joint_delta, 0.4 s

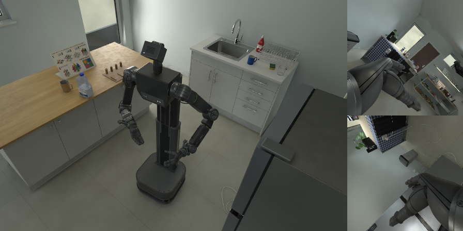R joints 8 12 -39 123 36 -38 153, 432 105 1227, 34 78 52, 39 38 -84, 81, tips 13 -10 103, 17 89 104, 3 90 105, -11 90 102, -24 88 86. L joints -41 33 1 105 -1 30 116, 346 255 1028, 50 -87 0, -87 -50 0, 81, tips 12 11 103, 18 -89 104, 3 -90 105, -11 -90 102, -23 -87 86. Torso joints 926. Base. Camera 1197 760 2287, -66 -36 -66, -50 86 4

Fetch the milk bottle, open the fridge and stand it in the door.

R500498499499498499500500t500500501i500500500m501499500r500500500l501500500 L499501501499501501501500t500499500i500501500m500500500r500501500l500498500 B518422371
